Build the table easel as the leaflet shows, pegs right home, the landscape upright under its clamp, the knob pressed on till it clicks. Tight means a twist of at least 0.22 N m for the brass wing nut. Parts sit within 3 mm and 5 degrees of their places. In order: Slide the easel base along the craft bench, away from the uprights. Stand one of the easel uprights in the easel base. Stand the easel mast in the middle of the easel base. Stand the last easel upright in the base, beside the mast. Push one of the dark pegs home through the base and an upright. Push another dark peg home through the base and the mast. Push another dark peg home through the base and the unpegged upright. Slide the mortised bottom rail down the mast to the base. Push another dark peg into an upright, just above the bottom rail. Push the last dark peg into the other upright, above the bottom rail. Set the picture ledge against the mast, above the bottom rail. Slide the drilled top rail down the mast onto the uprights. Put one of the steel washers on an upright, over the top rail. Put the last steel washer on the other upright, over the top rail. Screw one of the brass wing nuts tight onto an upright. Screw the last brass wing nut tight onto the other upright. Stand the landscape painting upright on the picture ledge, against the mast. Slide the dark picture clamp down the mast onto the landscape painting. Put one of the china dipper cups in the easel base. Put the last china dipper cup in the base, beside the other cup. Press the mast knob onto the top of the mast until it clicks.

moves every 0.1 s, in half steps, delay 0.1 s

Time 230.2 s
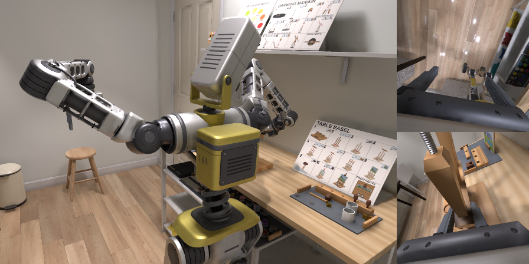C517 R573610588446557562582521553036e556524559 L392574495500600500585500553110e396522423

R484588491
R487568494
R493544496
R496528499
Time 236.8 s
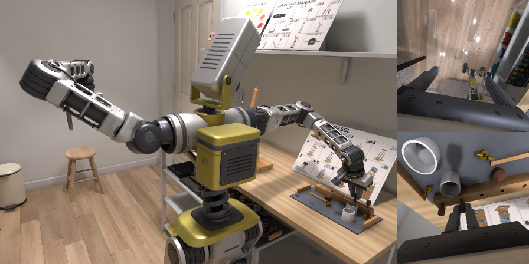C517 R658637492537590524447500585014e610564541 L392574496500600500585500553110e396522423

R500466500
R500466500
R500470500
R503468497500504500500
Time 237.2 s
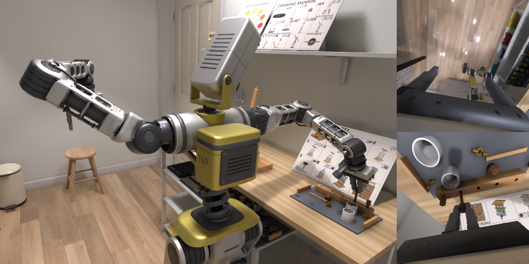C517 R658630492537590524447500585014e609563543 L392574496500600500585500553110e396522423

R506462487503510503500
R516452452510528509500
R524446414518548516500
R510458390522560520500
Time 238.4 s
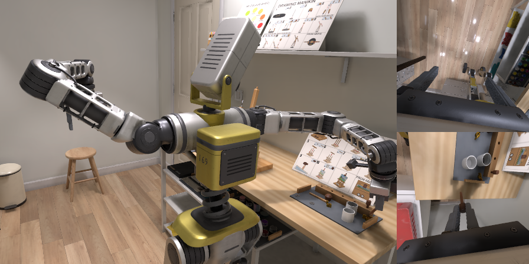C517 R640618435531593522566463566014e625564495 L392574496500600500585500553110e396522423

R447496436527568506500
R462490447528568501500
R476486455530568497500
R494484465532566491500
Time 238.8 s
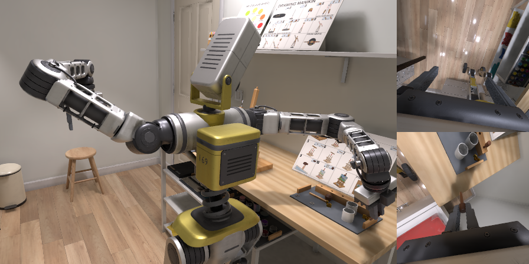C517 R631616423541588523588455515014e623562481 L392574495500600500585500553110e396522423

R510480474536564487500
R528480487540560482500
R540482498541556481500
R544488508539544484500
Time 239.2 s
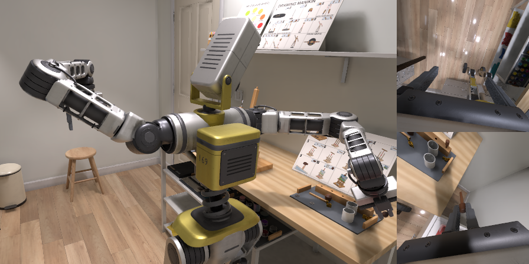C517 R636612420562575524576449461014e622559475 L392574495500600500585500553110e396522423

R540492512533532487500
R525496509521518492500
hold
R500500500
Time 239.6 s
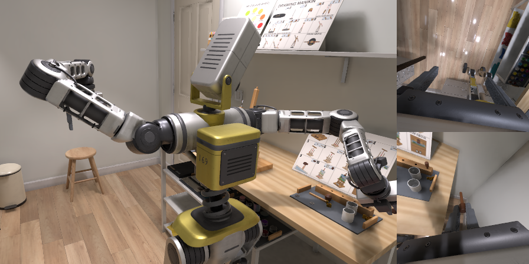C517 R642610421571566525566452442014e622558476 L392574496500600500585500553110e396522423

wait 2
B503500500
B508500500
B513500500
B519500500
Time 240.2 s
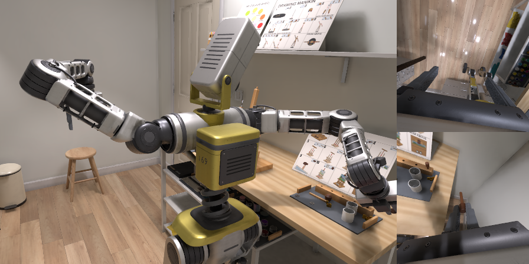C517 R641611423570566525566452442014e620558478 L391574497500600500585500553110e394522426

B524500500
B530500500
B535500500
B539500500
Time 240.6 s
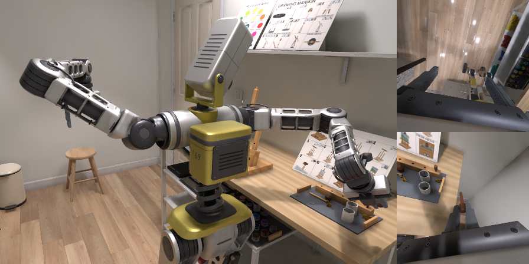C517 R635611433570566525566452442014e613558489 L385574507500600500585500553110e388522437

B543500500
B548500499
B552500499
B556500500
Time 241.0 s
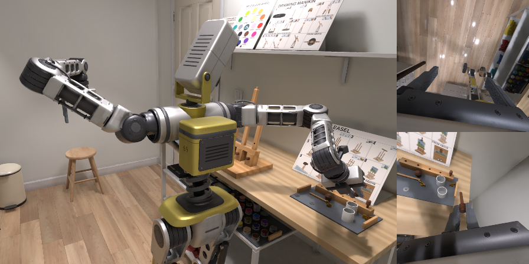C517 R624611449570566525566452442014e602558506 L375574524500600500585500553110e377522455

B559500500
B562500500
B565500500
B567500500
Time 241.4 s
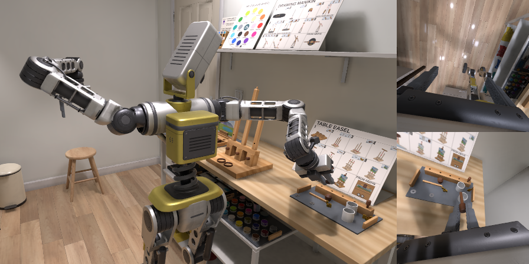C517 R610611472570566525566452442014e588558530 L361574547500600500585500553110e362522478

B569500499
B571500499
B572500500
B573500500
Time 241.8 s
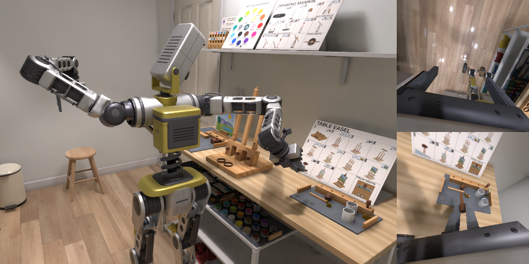C517 R594610498571566525566452442014e571558556 L344574573500600500585500553110e346522504

B573500500
B573500500
B573500500
B572500499
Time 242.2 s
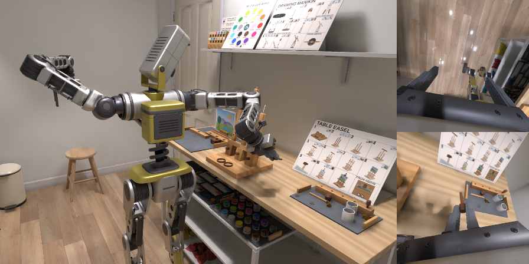C517 R577610526571566525566452442014e554558584 L327574601500600500585500553110e329522532

B570500499
B568500500
B567500500
B564500500
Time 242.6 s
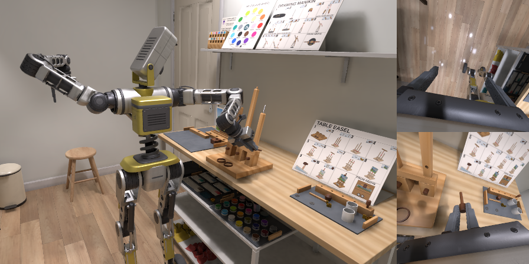C517 R560610552571566525566452442014e538558609 L311574627500600500585500553110e313522558

B561500499
B558500499
B555500500
B551500500
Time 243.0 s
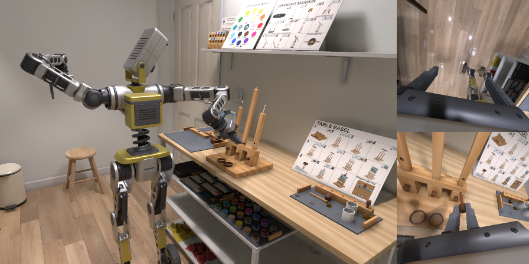C517 R546610574571566524565452442014e525558631 L297574650500600500585500553110e299522580

B546500500
B542500500
B537500500
B533500500
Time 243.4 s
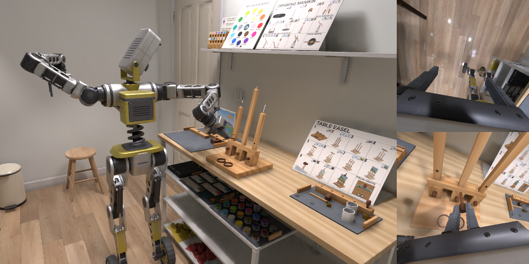C517 R536610591571566524565452442014e515558647 L287574667500600500585500553110e289522597

B528500500
B522500500
B516500500
B511500500
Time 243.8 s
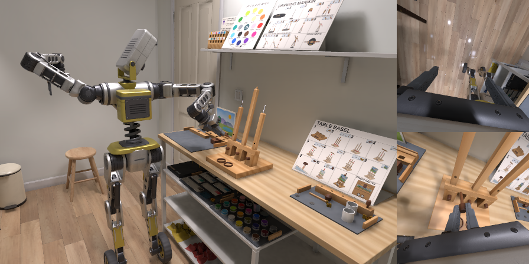C517 R530610601571566524565452442014e509558656 L281574677500600500585500553110e284522605

B506500500
hold
hold
hold
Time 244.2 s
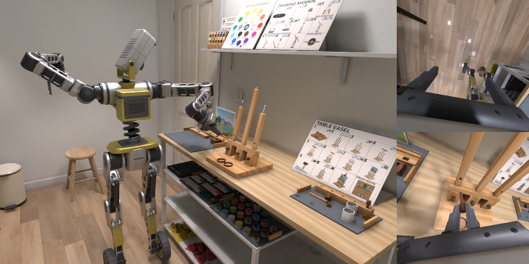C517 R529610603571566524565452442014e509558657 L280574679500600500585500553110e283522606

hold
hold
R517504517512510495500
R535508533524518491500
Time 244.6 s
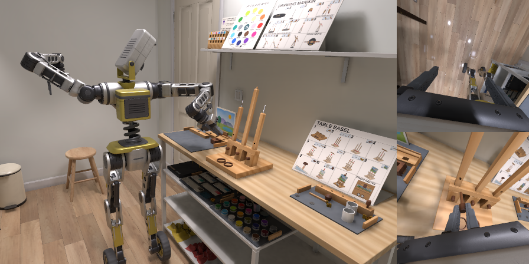C517 R529610603571566524565452440014e509558658 L280574679500600500585500553110e283522606

R535512536522514493500
R523514528515508495500
R509510516
hold
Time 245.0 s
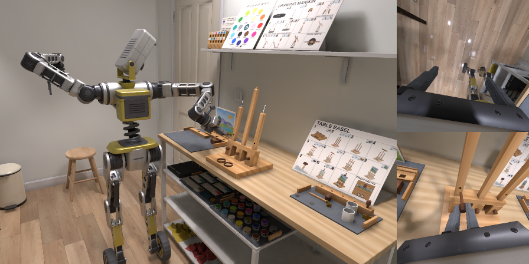C517 R535613610577558527556459428014e510559662 L280574679500600500585500553110e283522606

R500500500
hold
R500500500
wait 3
R503500500
R506498502499502499500
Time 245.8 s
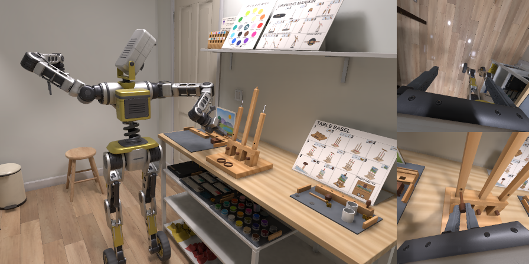C517 R536613611577558527556459428014e510559663 L280574679500600500585500553110e283522606

R509498505
R510498506
R509500505
R507504504
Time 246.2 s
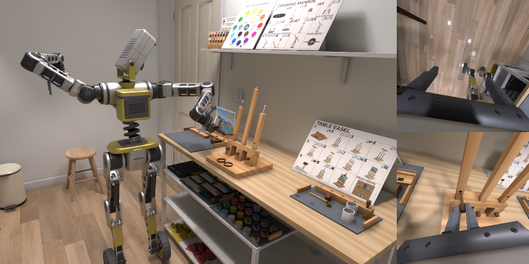C517 R538613612577558525555458428014e510559665 L280574679500600500585500553110e283522606

R506506502
R504506501
R503504503
R504504504
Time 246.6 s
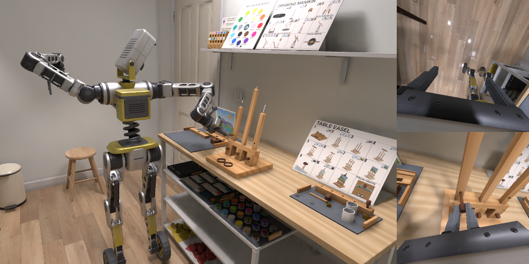C517 R539614612577558526555458428014e511559665 L280574679500600500585500553110e283522606

R507502504
R509502505
R510502506
R510502506
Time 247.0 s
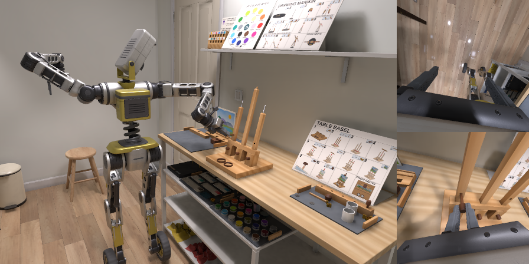C517 R540614613577558525555458428014e511559666 L280574679500600500585500553110e283522606

R510502506
R509502505
R509502505
R509502505
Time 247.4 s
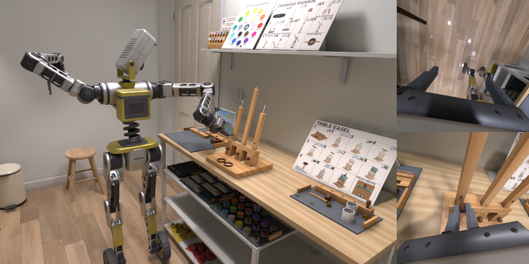C517 R542615614577558526555458428014e511560668 L280574679500600500585500553110e283522606

R509502508
R509504508
R509502505
R509502505
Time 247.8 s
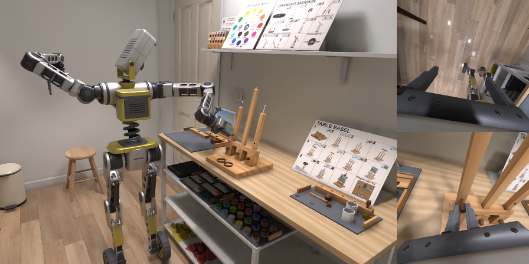C517 R544615616577558526555458428014e511560669 L280574679500600500585500553110e283522606

R509502505
R510502506
R510502506
R509502505
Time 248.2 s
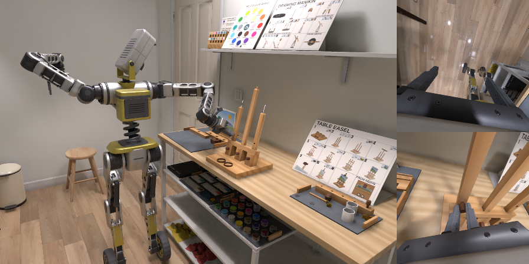C517 R547616617577558525555458428014e511560671 L280574679500600500585500553110e283522606

R509502505
R509502505
R506502505
R506502505500500500500
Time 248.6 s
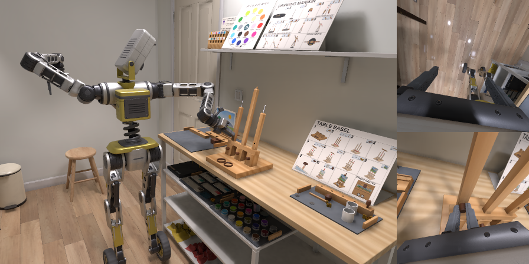C517 R547616618577558525555458428014e512560672 L279574678500600500585500553110e283522606

hold
hold
R501500501500500500500
hold
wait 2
